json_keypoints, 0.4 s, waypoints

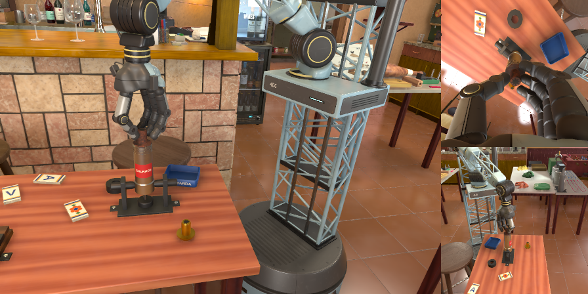R 758 53 241, 0 0 -100, -97 -23 0, 20, tips 0 -21 175, 30 17 177, 0 22 178, -30 17 177. Camera 1057 771 570, -55 -71 -43, -80 59 6
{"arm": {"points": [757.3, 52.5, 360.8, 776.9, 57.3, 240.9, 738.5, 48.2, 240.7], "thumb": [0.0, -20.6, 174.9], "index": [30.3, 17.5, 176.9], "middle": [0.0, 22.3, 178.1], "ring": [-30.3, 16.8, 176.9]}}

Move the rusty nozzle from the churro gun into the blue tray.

{"arm": {"points": [757.3, 52.5, 365.9, 769.7, 55.7, 245.9, 745.8, 50.0, 245.8], "thumb": [0.0, -13.5, 172.2], "index": [30.3, 15.3, 176.1], "middle": [0.0, 14.6, 176.1], "ring": [-30.3, 14.7, 176.1]}}
